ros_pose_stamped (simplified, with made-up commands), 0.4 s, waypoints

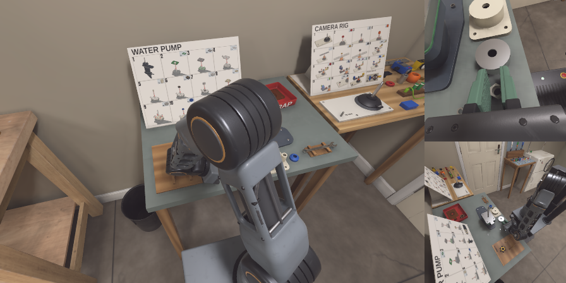R 366 -7 24, -1 -86 -50, -100 1 0, 17. Base. Head -14 49. Camera 16 147 590, 64 -16 -75, -25 -97 0
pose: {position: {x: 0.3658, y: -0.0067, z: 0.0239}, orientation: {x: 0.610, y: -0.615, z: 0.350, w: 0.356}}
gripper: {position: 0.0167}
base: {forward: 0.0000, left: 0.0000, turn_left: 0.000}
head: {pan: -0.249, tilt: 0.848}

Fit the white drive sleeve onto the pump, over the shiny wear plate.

pose: {position: {x: 0.4156, y: -0.0304, z: 0.1456}, orientation: {x: 0.615, y: -0.611, z: 0.352, w: 0.353}}
gripper: {position: 0.0002}
